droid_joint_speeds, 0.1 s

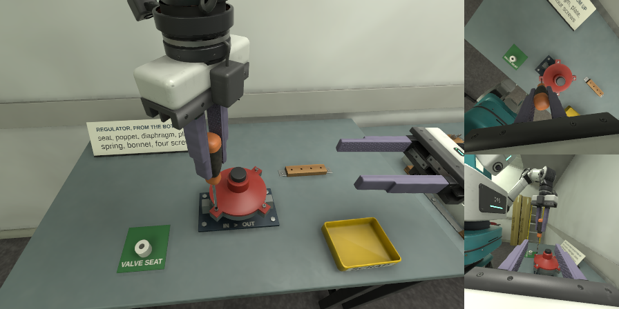R joints 5 66 -5 105 155 -74 96, 374 -201 240, 0 100 0, 100 0 0, 70. L joints 148 11 -124 103 -35 69 120, 365 32 250, 0 -1 -100, 84 -54 1, 29. Torso joints 369. Base. Head 0 46. Camera 150 0 489, 70 0 -72, 0 -100 0

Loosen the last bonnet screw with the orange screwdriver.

[-0.03, 0.01, 0.03, 0.01, 0.01, 0.00, -0.01, 0.45, 0.07, -0.02, -0.03, 0.04, 0.03, -0.05, 0.24, 1.00, -0.001, 0.000, 0.000, 0.00, 0.00, 0.00]
